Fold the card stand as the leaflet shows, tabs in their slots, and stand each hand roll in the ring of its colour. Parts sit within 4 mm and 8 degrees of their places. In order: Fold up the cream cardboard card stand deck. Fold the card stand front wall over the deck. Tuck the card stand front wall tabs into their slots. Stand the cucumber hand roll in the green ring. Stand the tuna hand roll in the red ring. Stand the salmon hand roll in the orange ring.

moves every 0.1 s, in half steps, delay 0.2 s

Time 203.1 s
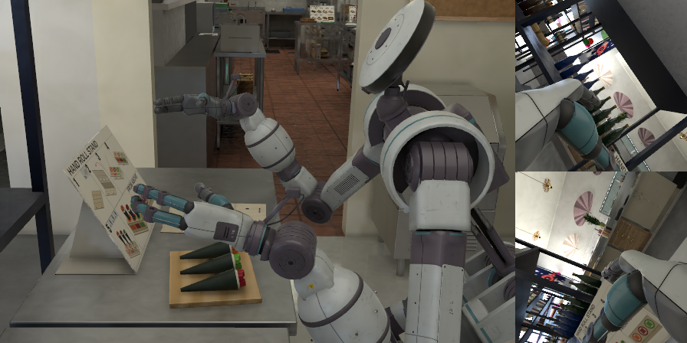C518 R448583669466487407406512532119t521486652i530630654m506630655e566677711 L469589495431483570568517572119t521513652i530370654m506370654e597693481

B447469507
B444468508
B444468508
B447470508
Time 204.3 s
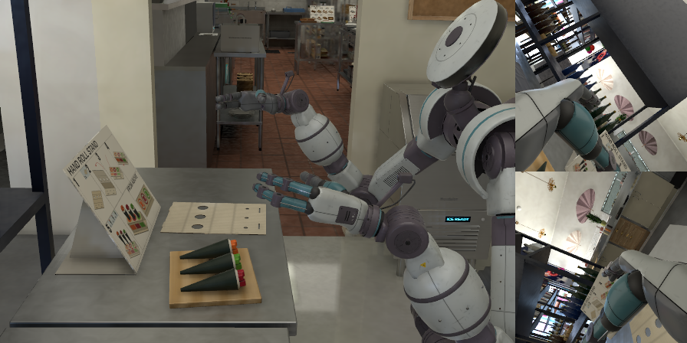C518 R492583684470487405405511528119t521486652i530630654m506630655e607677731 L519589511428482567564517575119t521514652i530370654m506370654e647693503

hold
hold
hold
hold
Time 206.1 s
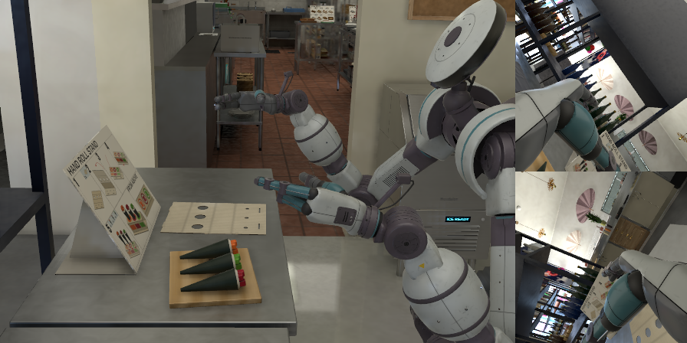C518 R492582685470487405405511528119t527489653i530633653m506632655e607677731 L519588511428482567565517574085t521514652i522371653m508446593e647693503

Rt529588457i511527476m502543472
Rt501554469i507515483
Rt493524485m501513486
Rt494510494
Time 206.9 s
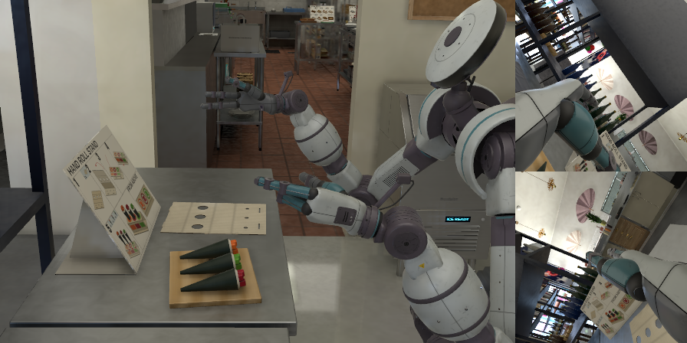C518 R492582685470487405405511528058t589608607i547679617m508694620e607677731 L519588511428482567565517574085t521514652i522371653m509446593e647693503

R499504478514494505500 L486518537484504503500t500495501i499512502
R498510456526488509500 L473534571470508505500t500492501i500514501
R496512444532486511500 L466544589462510506500t500491501i500512500
R497514442534484511500 L466546593460512506500t500490500i500511500
R498512444536484512500 L466548595460512506500t500489500i500510498
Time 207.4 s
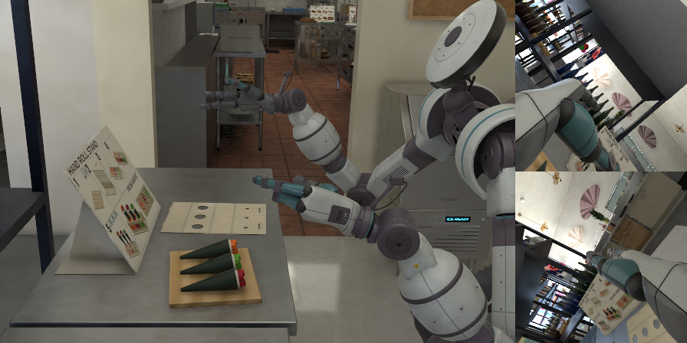C518 R492584678476497403403504524058t589608607i547679617m508694620e604674733 L516593521430491571567528569071t522507653i522385654m509446593e648691499

R498514446534484511500 L466546595460512506500t500489500i501511493
R498516450534484511500 L466544593462512506500t500489500i502510487
R498518452534484511500 L466544593460514504500t500490497i502509484
R500518456534484511500 L468542593460514504500t501490490i501503492
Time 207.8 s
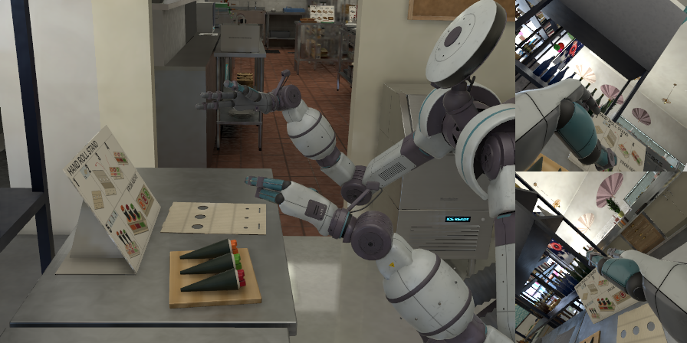C518 R492588667486519403401491512058t589608607i547679617m508694620e599667736 L508603541436509576570549552051t522494653i522400650m509446593e645685490

R502520458533484513500 L468538593460516504500t502489483i501504494
R504522462533482513500 L466536593462518504500t502491483i501503497
R503526466532482511500 L466534591462520502500t501496490
R503526470532482511500 L468534589462520500500t500497497i500499500
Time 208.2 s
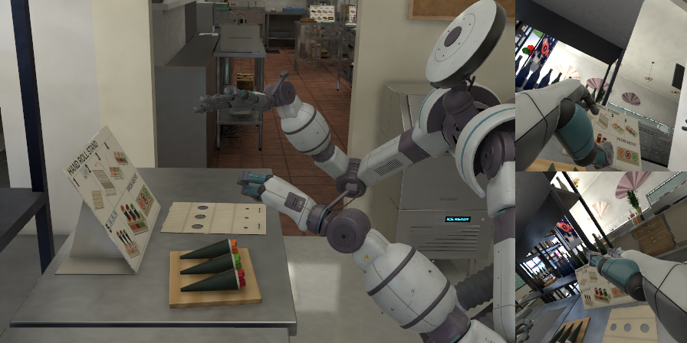C518 R493593658495541409402480497058t589608607i547679617m508694620e593661738 L501612560443529577572563530032t524479640i524407637m509446593e634675481

R503528474531482513500 L468530589462520500500t500497500i501503499m500500499
R505528478531482513500 L468530587464522500500t500501500i500501500m500500501
R505530482532482511500 L468528587464522498500t500501501m500500501
R505530486532480511500 L470524585464524498500t500496499i500505499m500500498
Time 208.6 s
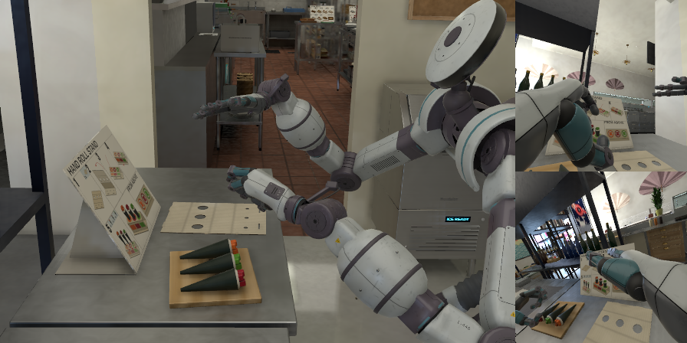C518 R494600652502560420406474479058t589608607i547679617m508694620e589656739 L495620578454548574574568502027t524475634i525410635m509446592e617662474

R507530488532480511500 L470522585464524496500t500498499i500499500m500500499
R506532494530480511500 L470520583464524496500m500500501
R506534498529480513500 L470518583466526499500m500500501
R506536502530478511500 L472516581468528499500
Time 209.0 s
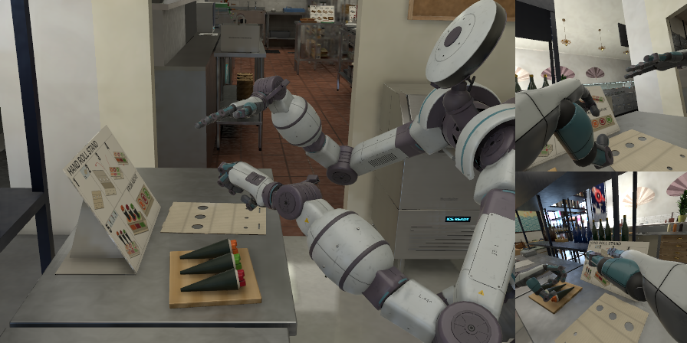C518 R495607649506577436412473460058t589608607i547679617m508694620e585650741 L489626596466566567573563474024t524473634i525412635m509446592e596650477

R506536506530478511500 L472516581468528499500
R506534510530478511500 L473514579468528499500
R505534514530476509500 L473512579468530501500
R507534520530476509500 L475510577470530501500
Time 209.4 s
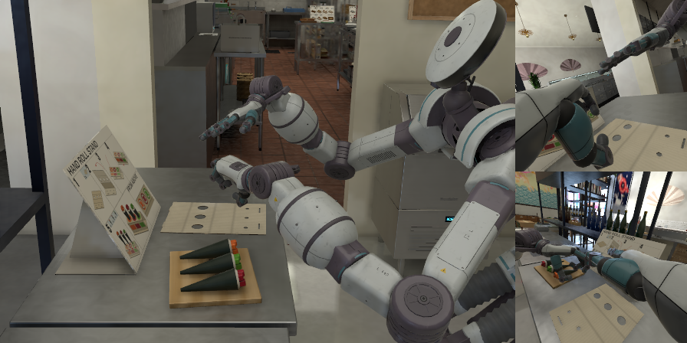C518 R496615651507589455422476442058t589608607i547679617m508694620e583646742 L483630612479581555566553447026t524474634i525409635m508446593e577642488

R507536524528476509500 L477510575472530501500
R507534528528476507500 L477508573472530501500
R507534532528474507500 L477506571474532501500
R511540534530470505500m505497504 L479502573474534501500e432450591
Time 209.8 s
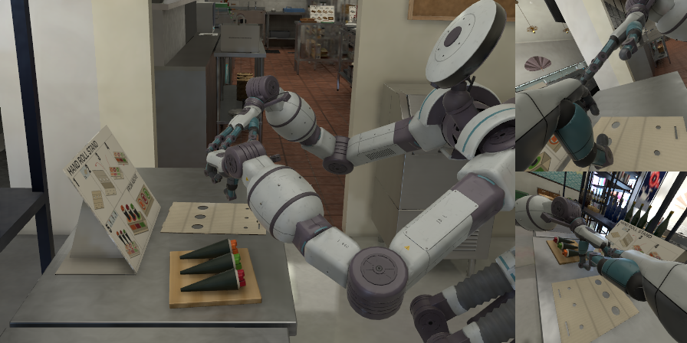C518 R498623656506597475435485425059t589608607i547679617m506695618e582642744 L478634627489591540552540424026t524474634i525410635m508446593e561634504

R514544537532466503500m509494510 L477500573472532501500e434442597
R516546537534462501500m519492515 L477492577472532501500i499496501e435438607
R520550535538454498500m531491519 L480490583470534501500i499495501m500499501e437432621
R525556533542444492500m538489522 L480488587466536501500m500498502
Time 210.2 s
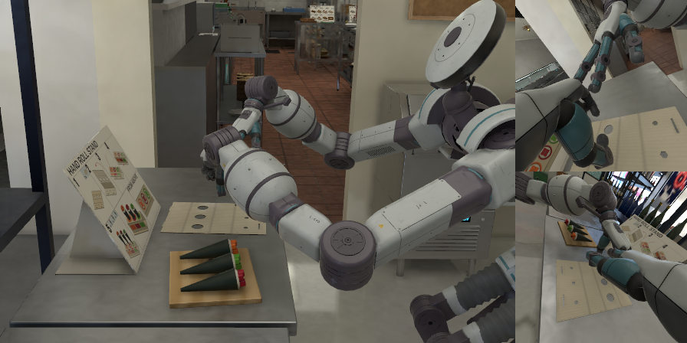C518 R497628667500599490444491418060t589608607i547679617m476698606e586639750 L474637638496596528533527410024t524474634i525412635m509447592e550628520

R531564529546434490500m543487524 L476486591462536498500m500498503
R498498490498500500500m546485525 L502498494502496498500i499497500m500497504
Rm550484525 Li498495499m499496505
R500498460m541483518 Li497496499
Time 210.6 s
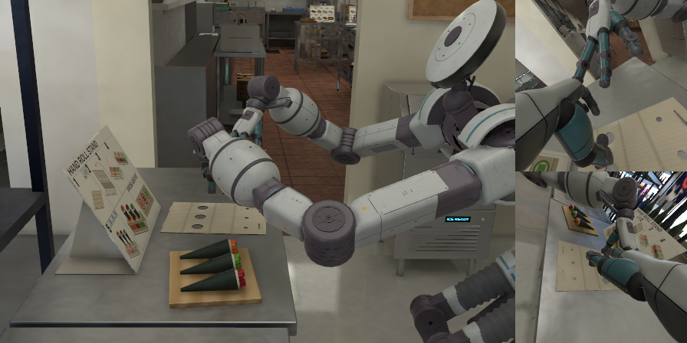C518 R497631682494600498446495416059t589608607i547679617m476696609e595639756 L470641649495598519510520402024t524474634i528412636m509448590e546626531

Rm525487510 Lm499500500
Lm500501499
R510512508m526489508
R513502525 Li498496500
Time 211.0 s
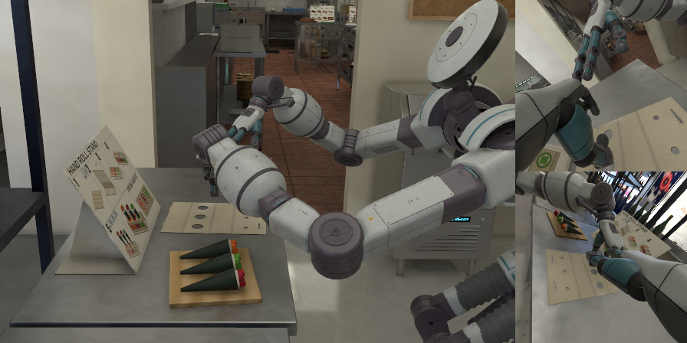C518 R495627677493599489437487423057t589608607i547679617m508691624e592639754 L472641643493596526519526405026t524474634i525410635m508445594e548629525

R517504531518474493500m525489508
R523520525524466493500m520489508
R519530517526462493500m490505496 L493502514490502494500i499501500
R518530511524464493500m480511491 L487510531484512497500i500503500
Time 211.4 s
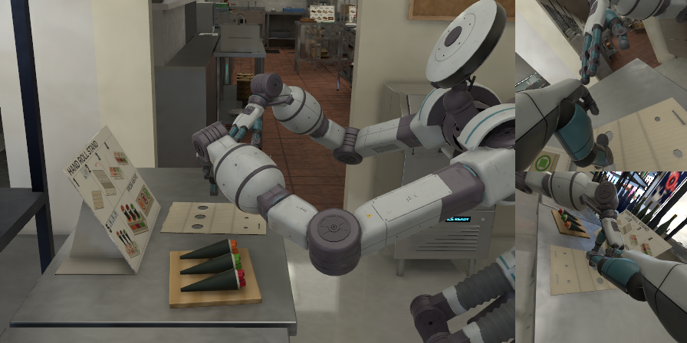C518 R498628683496600494443493418052t589608607i548679617m531682631e593636756 L472639644494597524519525405028t524474634i524406635m508445593e547627527

R514528505524468495500m479511491 L482512551478520497500
R508530500522470495500 L479514557476522499500i500502500
R504538496520472495500m494502498 L478518553478520499500e470448597
R502552494518474497500 L476526545480518499500
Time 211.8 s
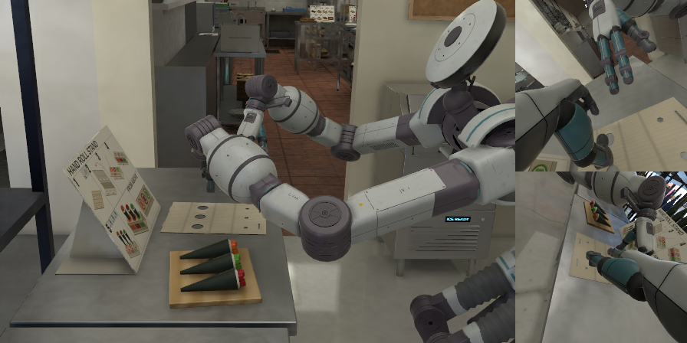C518 R501634685498599511465509407058t589608607i547679616m511693622e589634755 L469641651499599513510513401027t524474633i525409635m508445593e541620542

R502564494514482499500 L477538533484514499500
R502574498508490498500 L479550519492508502500
R502562500 L482544505
R500534498 L490526500
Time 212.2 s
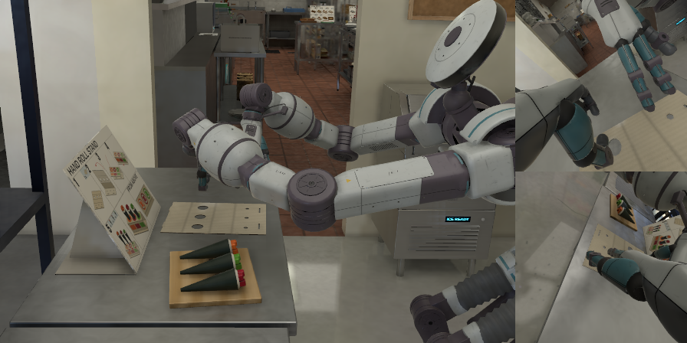C518 R502646685497598522480521404058t589608607i547679616m508694621e589637753 L464648659501600501498501400026t524474633i525409635m508445593e538615558

hold
hold
hold
R500516498 L502518500
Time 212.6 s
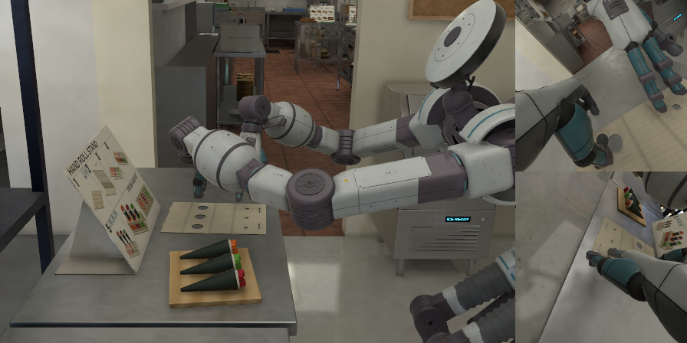C518 R502652685497597523481522404058t589608607i547679616m508694621e590638753 L462652659500600501498501400026t524474633i525409635m508445593e539616559

R498530496 L504534498
R498536496 L504542498
R498530500 L502536500
R502534504 L502528500
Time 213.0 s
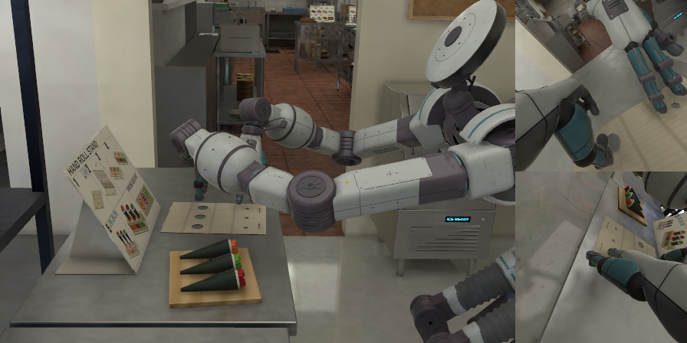C518 R502656684498597522481522404058t589608607i547679616m508694621e591640753 L463657659500600501498501400026t524474633i525409635m508445593e539619558

R502542506 L500520500
R500554508 L500520500
R500560508m501496506 L498522502
R500552504m501493509 L496520500
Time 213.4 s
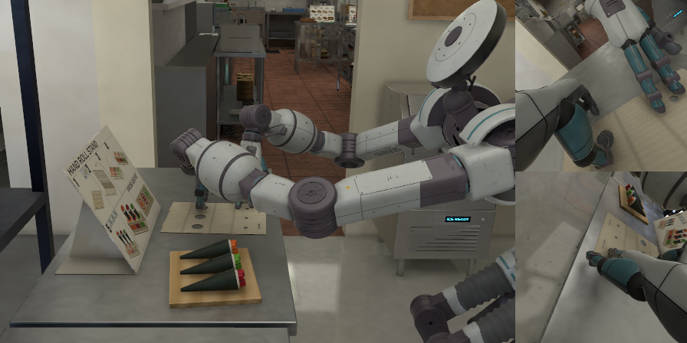C518 R502661685496598518480517403061t589608607i547681614m507698615e595643754 L464661659500600501498501400026t524474633i525410635m508445593e540622558

Ri500497504m501491512 Lt500498500i500501501
R498536500i500496506m501489514 Lt500495500i500504501
Ri500495506m501488516
Ri500494507m501487517 Lt500496500
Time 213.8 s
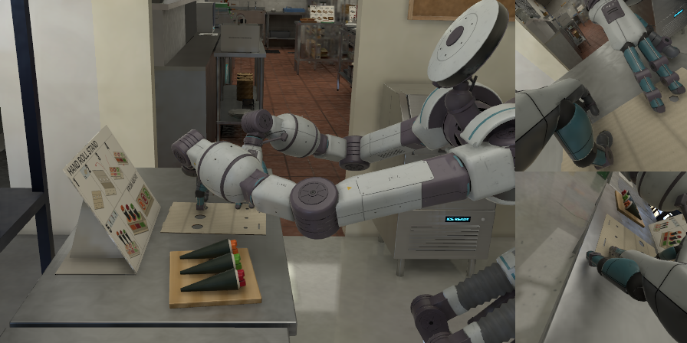C518 R502664685494599512480510403063t589608607i547684610m507700611e598645755 L464662660500600501498501400025t524474633i525411634m508445593e540622558

Ri500493508m502486519 L496518498i500503501
Ri500493509m502485520 Lt500498500i500503501
Ri499493510m502484521 Lt500498501i500503502
Ri499492510m502483522 Lt500497501i500503502
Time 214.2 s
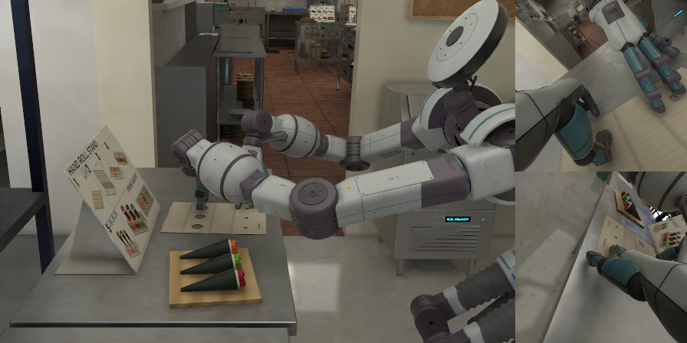C518 R502664685494599511480510402062t589608607i547683611m507699612e598645755 L464662659500600501498501400019t524469633i525415634m508445593e540622558

Ri499492510m502482523 Lt500497501i500503502
Ri499492510m502481523 Lt500496500i500504501
Ri499492510m502480523 Li500504501
Rm502480523 Lt500497500i500504501
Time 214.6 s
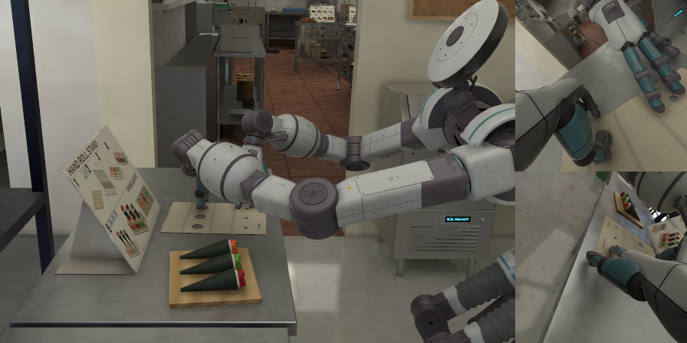C518 R502663685493599510480509402061t589608607i547681613m508697616e598645755 L464662659500600501498501400015t524467633i526418634m508446593e540622558

Ri499493509m502480523 Lt500497500i500504501
Ri499493509m502479523 Li500499501
Rm502478523 Lt500500501
Rm502478524 Lt501494498i501506498m500500498
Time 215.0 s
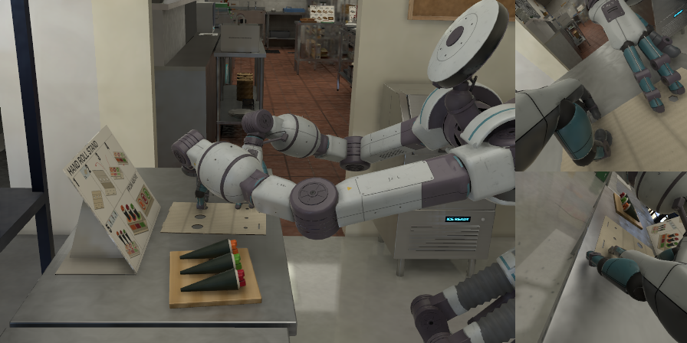C518 R502663685493599510480508402060t589608607i547681614m508697617e598645755 L464662659500600501498501400010t524464633i526422634m508446593e540622558

Rm502477524 Lt502487494i503515494m501501496
Lt503480491i504521491
Rm502477524 Lm500500496
Ri499494508m502476525 Lt502479490i503521490m500500496
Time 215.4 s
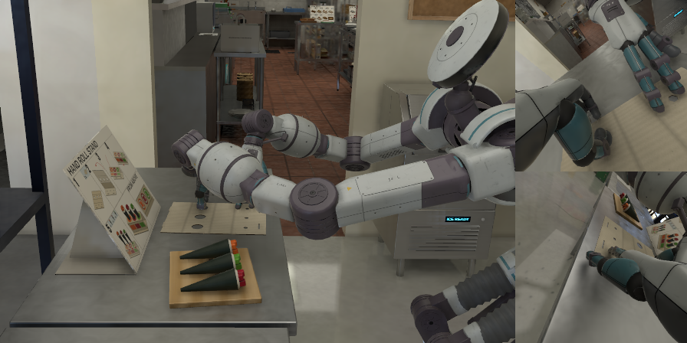C518 R502663684493599510480508402059t589608607i547680615m508696618e598645755 L464662659500600501498501400009t524463633i527421634m509446591e540622558

Lm500500496
L500518498498500498500m500500496
Rm502475526 L500520498
Li496521488m500500496
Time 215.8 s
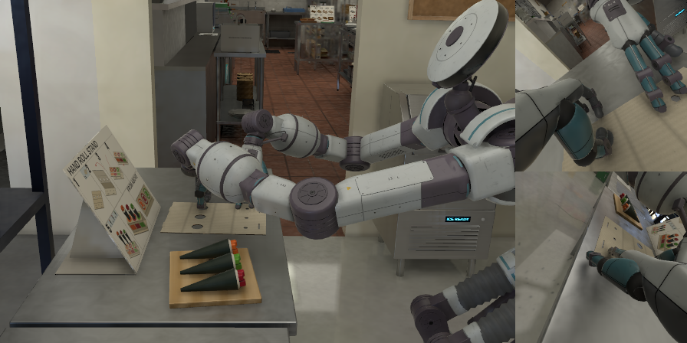C518 R501663684493599510480508402059t589608607i547680615m508696618e598645755 L463662659500600501499501400009t526463633i534422635m509446586e540622558

Ri498494507m502474526 L502516498498504502500e500498492
Rm502474526 L504504496498504508500i495520489m500500496
R502536506i498495507m502473527 L506488496499504514500
R502536508 L508476496499504524500m500499498
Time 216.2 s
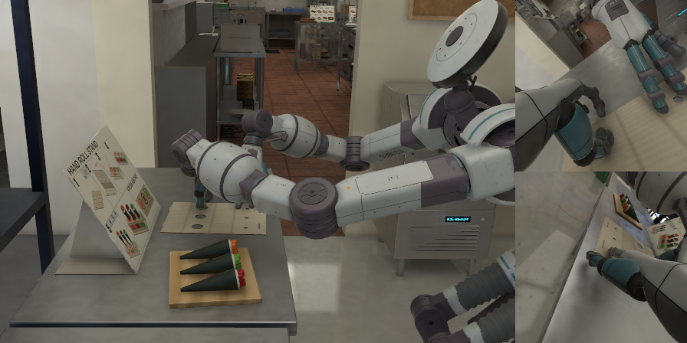C518 R501663684493599509481508402059t589608607i547680616m508696618e598645755 L463662660499600501501501400008t525463633i537422635m509446581e540621557

L504472496501504532500
Rm502473527 L506474498500504536500
Ri498496506 L510474498500502536500
Rm502472527 L512470499500500538500
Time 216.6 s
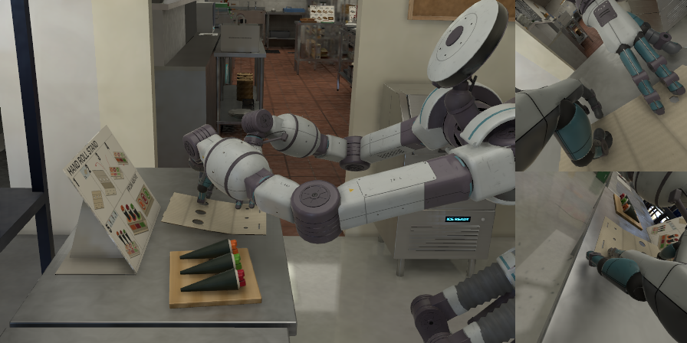C518 R501663684493599510481508402059t589608607i547680616m508695619e598645755 L464657659481598501499501400007t521462633i531422635m509445579e541622548

Ri498496505 L516472499500502538500e506494446
Ri498497504 L518474499500502538500
Rm503472527 L520474497500502538500
Ri498498502 L522478497500502538500
